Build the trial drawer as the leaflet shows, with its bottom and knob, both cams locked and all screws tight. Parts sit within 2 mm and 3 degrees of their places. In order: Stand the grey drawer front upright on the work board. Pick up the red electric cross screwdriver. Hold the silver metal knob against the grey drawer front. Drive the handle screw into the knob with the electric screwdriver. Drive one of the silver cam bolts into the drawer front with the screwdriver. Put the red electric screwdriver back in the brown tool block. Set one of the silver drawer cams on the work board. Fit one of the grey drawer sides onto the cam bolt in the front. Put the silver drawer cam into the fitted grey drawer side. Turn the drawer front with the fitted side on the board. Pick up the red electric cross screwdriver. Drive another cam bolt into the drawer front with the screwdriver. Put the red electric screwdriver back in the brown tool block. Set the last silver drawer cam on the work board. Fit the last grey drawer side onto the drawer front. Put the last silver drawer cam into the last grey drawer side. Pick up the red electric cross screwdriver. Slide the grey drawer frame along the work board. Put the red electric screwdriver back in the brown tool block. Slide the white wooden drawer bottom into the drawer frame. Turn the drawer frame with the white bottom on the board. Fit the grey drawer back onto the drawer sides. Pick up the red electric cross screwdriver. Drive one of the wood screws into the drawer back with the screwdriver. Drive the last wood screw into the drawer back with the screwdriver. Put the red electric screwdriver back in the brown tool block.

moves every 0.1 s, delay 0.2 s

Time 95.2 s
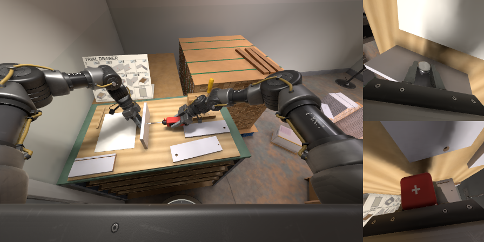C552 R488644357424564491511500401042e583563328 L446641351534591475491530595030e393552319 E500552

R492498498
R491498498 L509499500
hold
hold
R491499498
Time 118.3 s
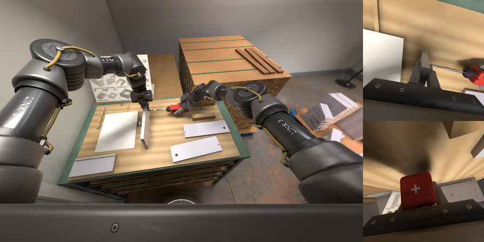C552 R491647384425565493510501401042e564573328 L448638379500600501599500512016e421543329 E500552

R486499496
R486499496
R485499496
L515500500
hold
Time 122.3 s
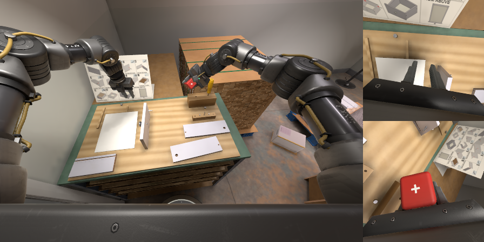C552 R512606400446577535440436549042e588551328 L418626395503598521600498493032e402538323 E500552

R509484509485538510500 L459531522510507500500e488534496
R510485509486538511500 L462535520509506500500e493540498
R510486509487538512500 L468533516508505500500e496537499
R510487509488538512500 L476527513506504500500e503530500
R510488509489538513500 L487516507e503516500
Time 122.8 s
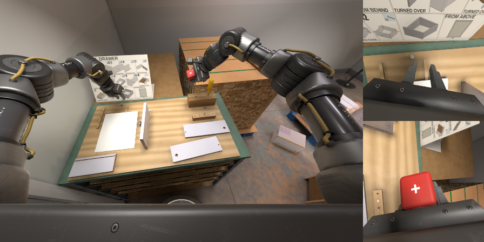C552 R516599404457579544488446583042e586550329 L400639404506594533598499483032e398554322 E500552

R510489509491538514500 L495507503502501500500e502509500
R511490509492539515500 Le499502499
R510492509493538516500
R510494509494538517500
R510497509496538517500
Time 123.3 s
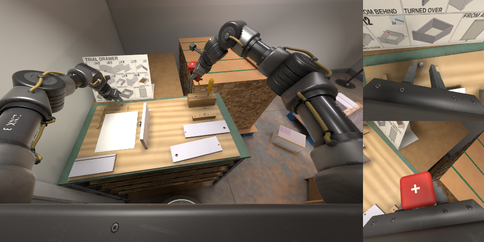C552 R520595409470579554551465578042e583551329 L395645407507593537598500480032e398559322 E500552

R510498509497538518500
R510500509498537518500e493507501
R510505508499533516500e493507500
R508511506499527513500e491509502 Le501499500
R505514503499517508500
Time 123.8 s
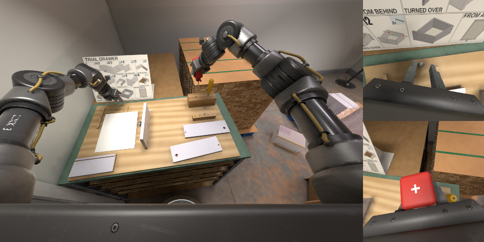C552 R525594413484576563594491534042e580554330 L395645407507593537598500480032e398558321 E500552

R502513501
R501511499
hold
hold
hold
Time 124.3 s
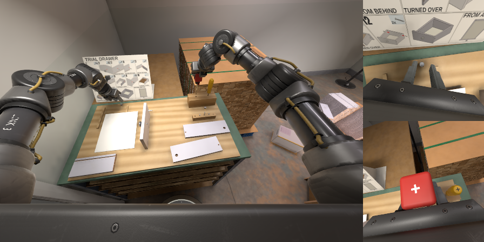C552 R527600415490575565599500514042e579558329 L395645407507593537598500480032e398558321 E500552

R500502498 L499512501
R501506498 L499523502500500499500
R501510499 L500527502
R501513500 L500518502500500500468
R500521499 L501509500
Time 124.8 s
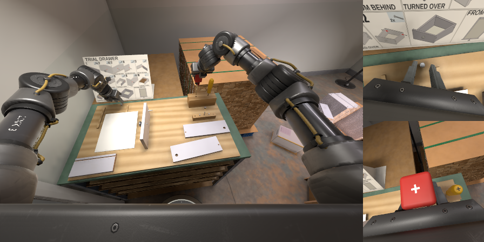C552 R527602415490575565599500514042e580560329 L395650407508593536598500480032e402565323 E500552

R500528498
R500532498
R500531499
R500523499
R500513499
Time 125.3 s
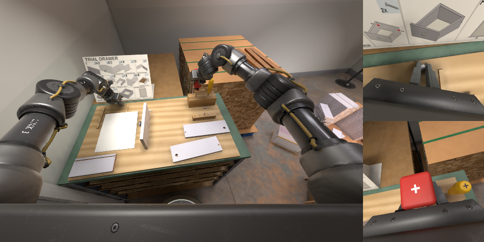C552 R527614415490575565599500514042e581568328 L395654408508593536598500480013e404567323 E500552

hold
L499499499
R500498499
hold
hold
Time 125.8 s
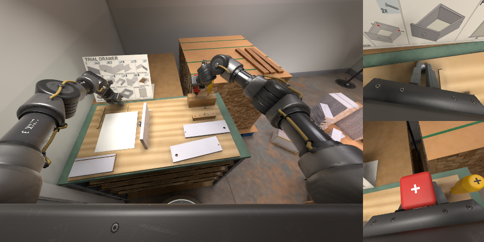C552 R527619415490575565599500514042e581570328 L395654408508593536598500480013e404567323 E500552

hold
L500490500
L501478499
L504463494
L510455488
L515449481500499499500
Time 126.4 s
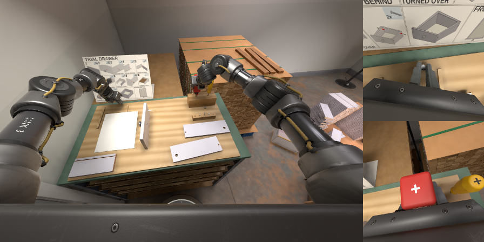C552 R527619414490575565599500514042e581570327 L396645406507593537598500480013e399560322 E500552

L519446477
L521446475500499500500
L522447474499499500500
L523448472499498500500
L525451470
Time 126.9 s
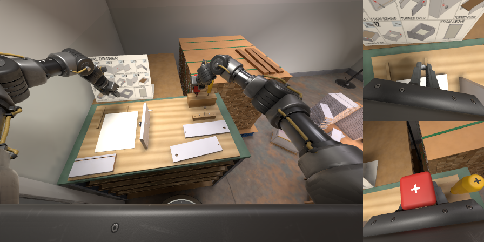C552 R527619415490575565599500514042e581570328 L404623397507592538598500481013e385540313 E500552

L528456466499498500500
L532462462e491472485
L535471458499498500500e494477488
L537480455499498500500e497481491
L539489453499497500500e500486495
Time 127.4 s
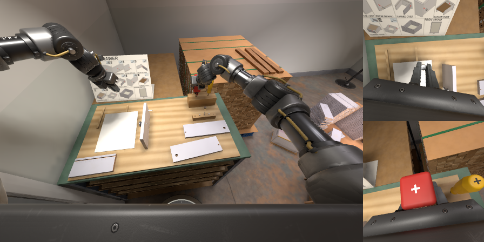C552 R527619415490575565599500514042e581570328 L419603379506592538599500485012e379527306 E500552

L540495452499497500500e504488499
L541499452e509490503
L541501452499498499500e514489506
L541501452499497499500
L541502452499497500500
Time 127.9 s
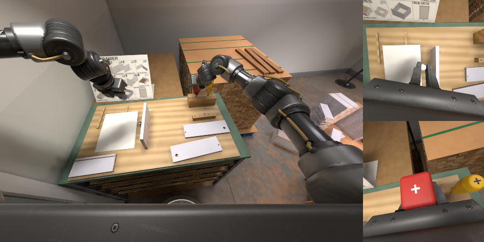C552 R527619415490575565599500514042e581570328 L436600359504592538599500488012e381521305 E500552

L541506452499497500500
L540512452e545480518
L538521455499498500500e553482521
L535529457499498500500
L532538461499498500500
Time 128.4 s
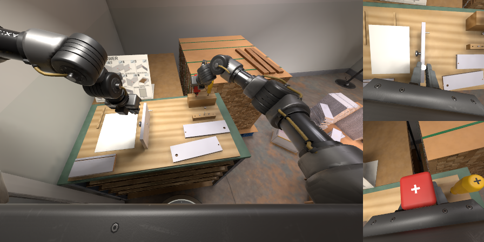C552 R527619415490575565599500514042e581570328 L454604338503592538600500492012e398513313 E500552

L528543466499498500500
L525548471e567528526
L523551473500499500500e571530521
L521552474500499500500e569538516
L520551474
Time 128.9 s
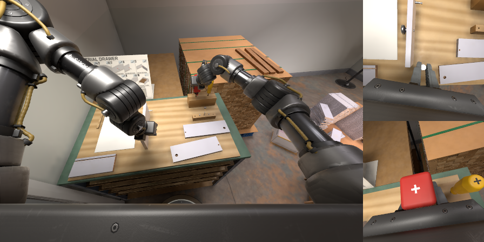C552 R527619414490575565599500514042e581570327 L468625322502593537600500495012e430523326 E500552

L518550477500499500500
L515548481500499500500
L509540487
L504531494
L501520498
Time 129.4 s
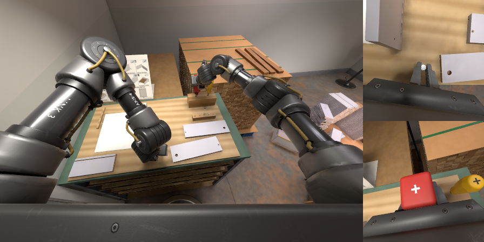C552 R527619415490575565599500514042e581570327 L475650312501593537600500497012e452546329 E500552

L500512500
hold
hold
hold
L500499499500500500518
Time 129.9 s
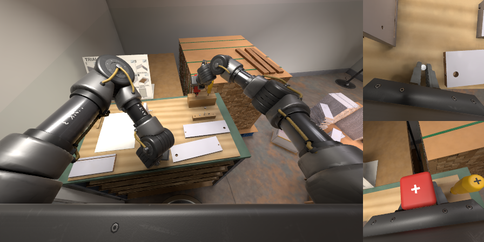C552 R527619415490575565599500514042e581570328 L476654312501593537600500497012e452552329 E500552

hold
L499500499
hold
L500498499
L500488500
L501477500500499499540
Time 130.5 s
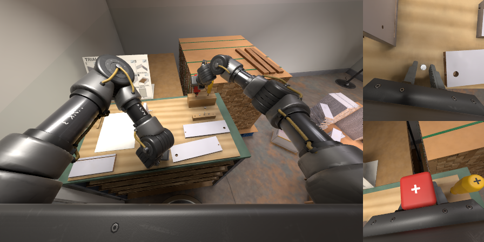C552 R527619415490575565599500514042e581570328 L475654312501593537600500497030e452552329 E500552

L506471501499494498540
L514472501496486495540e501465497
L525482503493476491540
L533493505490468488535
L538500506489464486500
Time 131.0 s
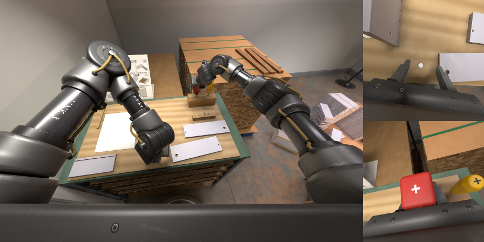C552 R527619415490575565599500514042e581570328 L480643313501594533599494513088e452539329 E500552

L539501507488462486500
L540501507488462486500
L540501507489462486500
L541501507489462485500e496514502
L540500507489463485500e498513501
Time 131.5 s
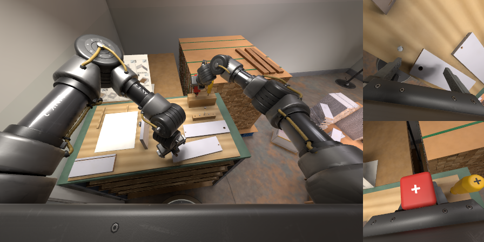C552 R527619415490575565599500514042e581570328 L497643316506598518575483565108e449542329 E500552

L540500507489463485500e499516501
L541501507489463485500
L541499508489463486500
L540500508489464486500
L535500507491468488500
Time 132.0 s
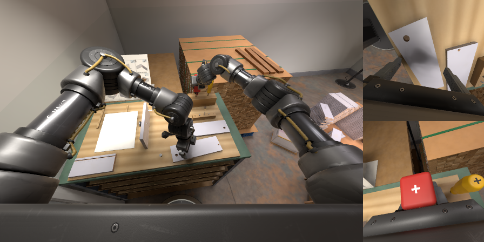C552 R527619415490575565599500514042e581570328 L516644320521597509518487597108e449551330 E500552

L528500506493474490500
L516499503496485494500
L506499500498494497500
hold
hold
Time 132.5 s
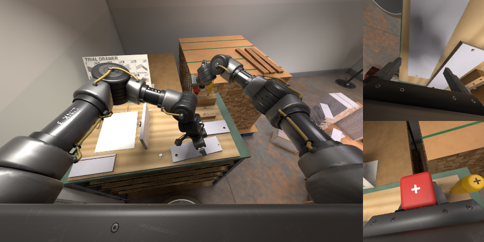C552 R527619415490575565599500514042e581570328 L529644322533594508476500597108e450558329 E500552

L500511500
L500521500501500499500e499514499
L499524499
L499518499
L499514499
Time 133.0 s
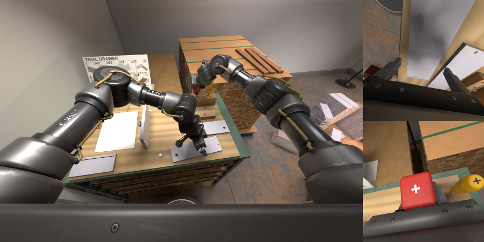C552 R527619415490575565599500514042e581570328 L529649323534594508475500597108e450562329 E500552

L500511500
L500507500
L500503499
hold
L500499499500500500460
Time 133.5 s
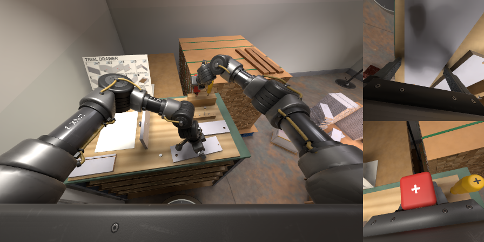C552 R527619415490575565599500514042e581570328 L529654323534594509475500597108e450566329 E500552

L500499500500500500460
L500499500500500500460
hold
L500500499500500500460
L500500499500500500490
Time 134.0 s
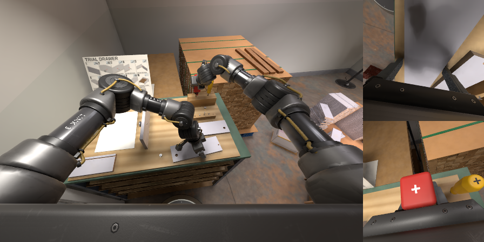C552 R527619415490575565599500514042e581570328 L529654323534594509475500597090e450566329 E500552

L500500499500500500490
L500500499500500500490
hold
hold
hold
hold
R500499500500500500530
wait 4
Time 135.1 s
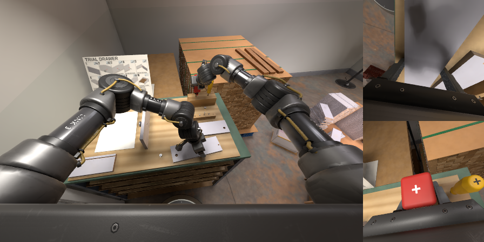C552 R527619415490575565599500514069e581570328 L529654323534594509475500597090e450566329 E500552

hold
R501497495
R502490486
R503482477e515496498
R504477470e518494498
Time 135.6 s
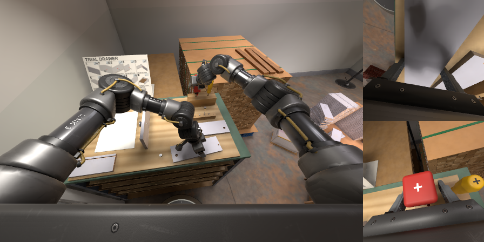C552 R527618414490575565599500514072e582570327 L529654322534594509476500597090e450566329 E500552

R505475466500498498470e518490499
R503476465501493496500e519485499
R500479467503485491500e524475499
R497486471506475486500e526474496
R494493474507468482500e523481494
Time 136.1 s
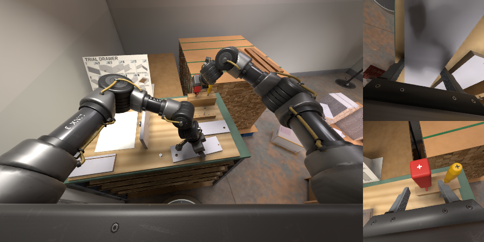C552 R529607399489574566598497520072e592564327 L529654323534594509476500597090e450565329 E500552

R492496476507465481500
R491495476508464480500
R492495476509464480500
R492494476509464480500
R492494476509465481500
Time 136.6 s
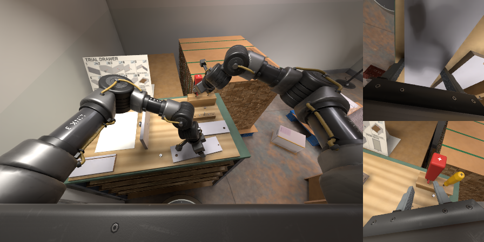C552 R525604387476571566570466563042e602559324 L529655322534594509475500597090e450566329 E500552

R492495476510465481500
R492496476511465480500
R493495476511465480500e511490496
R492495476512465481500e510487495
R492495476512465481500e508489496
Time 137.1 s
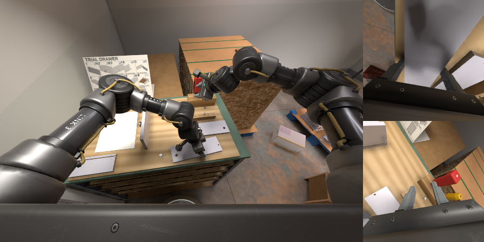C552 R522602376462571560511440579042e608556322 L529655323534594509475500597090e450566329 E500552

R493495476513465481500e508491498
R493495476513466482500e506491498
R494496476513466482500
R494495476513465482500 L499495500
R494495476514465482500 L499487500
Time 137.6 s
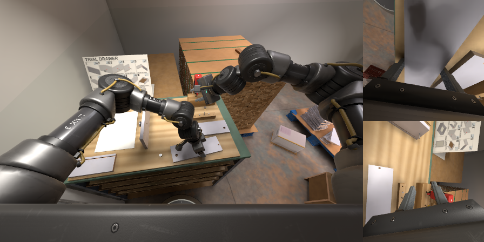C552 R518599364453573550447432550042e611550320 L529654323534594509476500597090e450566329 E500552

R494496476514465482500 L500474500
R493496475514465483500 L500460499498499499500e494470504
R493495475514465483500 L497454498493495493500e477476504
R494495475514465483500 L493459497484488484500e448496503
R494496476514464483500 L489469496477483476500e427520498
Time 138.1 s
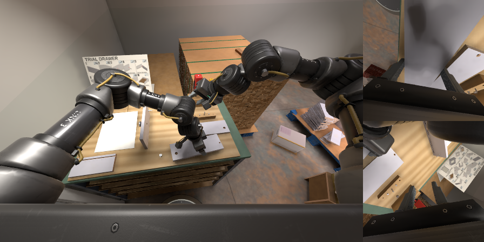C552 R516597353449577539417445500042e611545320 L529644322535593508475501597090e447557330 E500552

R493496476513465484500 L487475497475481473500
R493496476513465485500 L487476497475480472500
R495496475513464485500 L489475497474480473500
R496496475512464485500 L489475498474480473500
R496495475512463485500 L488474499474481473500
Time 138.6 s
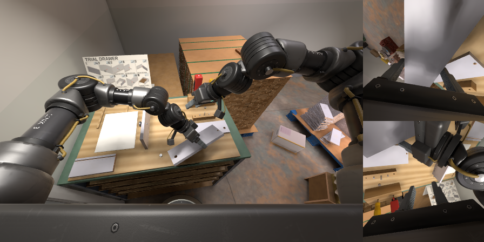C552 R513595342451582528423474442042e608538321 L525630321568573492458547578090e414571325 E500552

R495495475512463485500e484479503 L486475500474480472500
R495496475511462485500e483479503 L485474501475480472500
R495496475510462486500e480478502 L485474501475480472500
R496496475510462486500 L485473501475481473500
R497496475509463487500e478473499 L487476501477482475500
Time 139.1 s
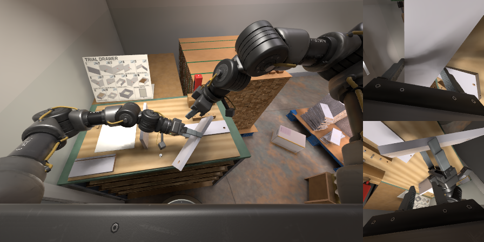C552 R511593330458589517469503405042e600529322 L519618321594533496470589536090e390592307 E500552

R497495474508462487500e476468497 L488480502480485478500
R497495475507461487500e475469496 L491486502486489484500
R497495475506461487500
R497496475505461487500
R497495475504461488500
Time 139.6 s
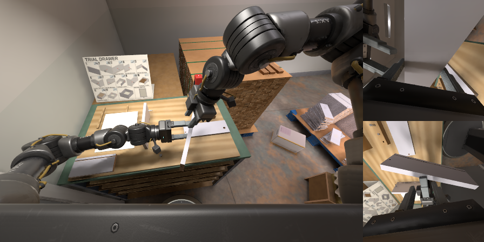C552 R509591318471595507533517407042e588516322 L513608322599501515499600501090e383605292 E500552

R497495475503461488500e468474493 L501500500499500500500
R497495474502461488500e466468488
R497495475502462487500e464469487
R497496476502462488500e463477488
R498501481502469490500
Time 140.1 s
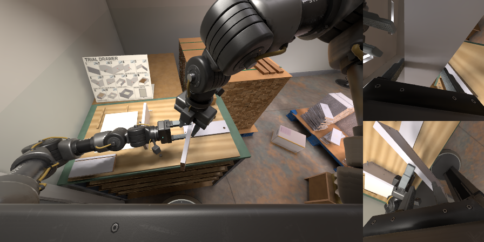C552 R508589305491600500588508453042e573504318 L513608322599500515500600500090e383605292 E500552

R499510489501482494500
R501513496
R501509500
hold
hold
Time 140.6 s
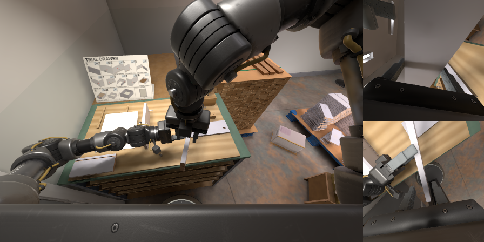C552 R507592300500600500598500480042e563502317 L513608322599501515499600500090e384605292 E500552

hold
R500511499
R501522499
R502530499
R501529500500500501500
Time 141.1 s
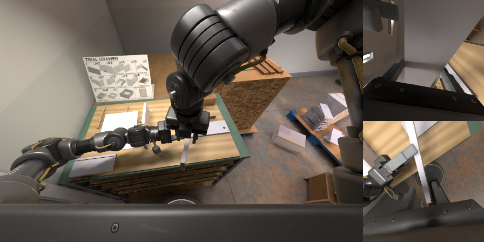C552 R507594300500600500598500480042e562505319 L513608322599501515499600500090e384605293 E500552

R500525500
R500519499
R500510499
hold
R500501500
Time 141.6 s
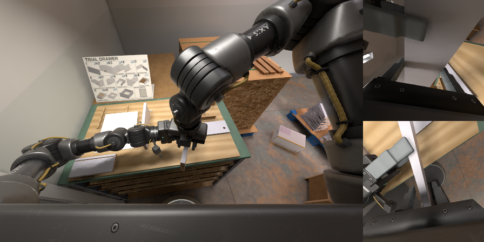C552 R507606300500600500598501480042e560513322 L513608322599501515499600500090e383605292 E500552

R500500500500500500460
R500500500500500500460
R500500500500500500460
R500500500500500500471
hold
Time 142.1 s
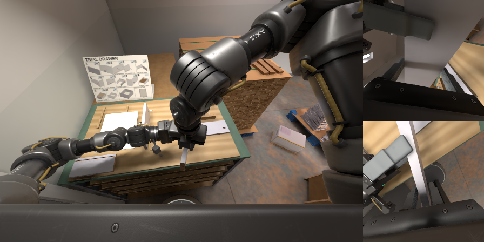C552 R507607300500600500598500480015e560514322 L513608322599501515499600500090e383605292 E500552

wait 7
R500500500
hold
hold
L500499499500500500520
hold
hold
hold
hold
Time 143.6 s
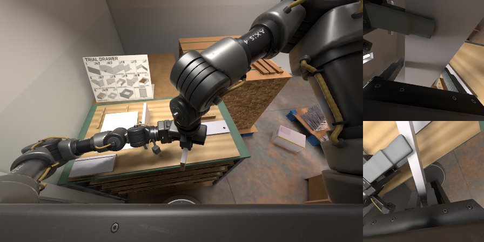C552 R507607300499600500598500480015e560514323 L513608322599501515499600500110e383605292 E500552

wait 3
L497500500
L492500499
R506499499 L490500498
R517499498
R532499502
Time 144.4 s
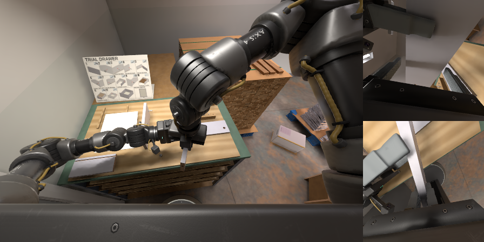C552 R508607300499600500598500480015e560514322 L510608322599501515499600500110e381604291 E500552

R545500512
R542500516 L502500500
R526500511
R508499504
hold
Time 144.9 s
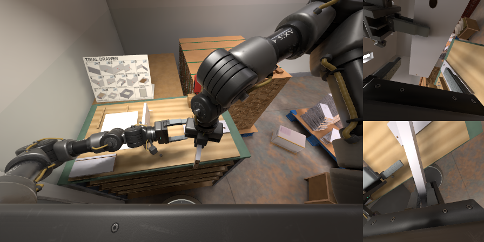C552 R523607304499600500598501480015e577515323 L509608322599501515499600500110e380604291 E500552

hold
hold
hold
R502499500 L502500500
R502499500 L502500500
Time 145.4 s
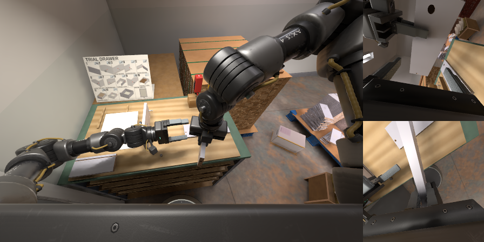C552 R524607304500600500598500480015e578515323 L510608322599501515499600500110e381604291 E500552

L501500500
hold
R500499500
hold
L500500500501500500460
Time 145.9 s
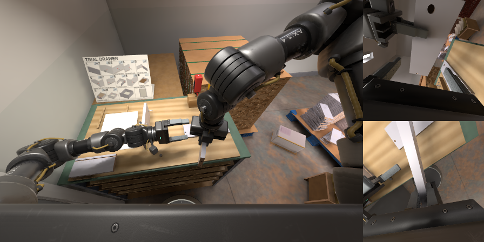C552 R524607304500600500598500480015e578515323 L510608322599501515499600500110e382604291 E500552

L502501502507503502460
L505502504515507506460e505486518
Re499495498 L509503508524511511460
L511504510531514514460
L510506511534516515464
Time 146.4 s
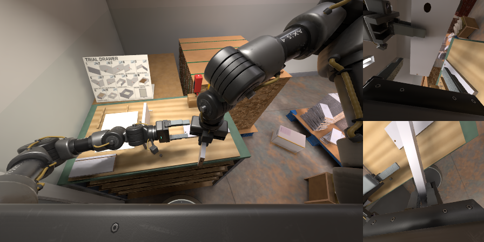C552 R524607304500600500598500480015e578514323 L512609323599503510495599512085e383600296 E500552

L507507510535517514500
L502506510535518514500
L498506510534519514500
L494505510533520513500e512456526
L490506510533521513500
